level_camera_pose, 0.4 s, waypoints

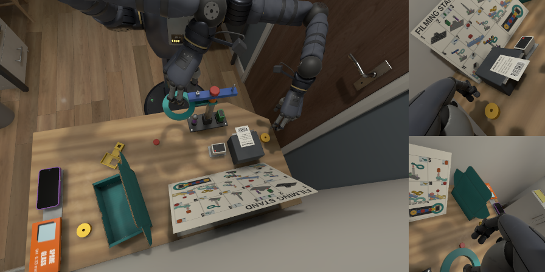R 4 471 316, 7 100 3, -62 7 -78, 44, tips 15 17 124, 24 76 125, 6 76 126, -10 40 66, -21 39 59. L 380 661 356, -2 100 -1, 22 1 98, 73, tips 15 -3 125, 24 -91 126, 6 -91 125, -10 -40 66, -22 -39 59. Base. Camera 784, 11 92 36, 99 -12 0
R501618329507600503438507422044t500500500i500500500m500500500r500500500l500500500 L595665339498600499522501598073t500500500i500500500m500500500r500500500l500500500 B500500500

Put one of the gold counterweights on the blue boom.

R478608320504600508476509403044i500501500r500500499l501500499 L595684327499600498528502596072t501500500
